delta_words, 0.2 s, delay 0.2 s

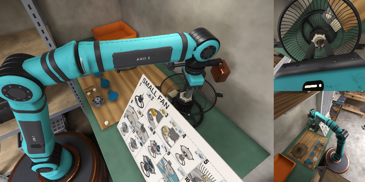R 193 486 423, 0 100 0, -5 0 100, 31. Base. Camera 637, -3 74 67, 100 5 0

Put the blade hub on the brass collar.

R left 28 up 63 away 18 tipaway 0 open 40 B500500500
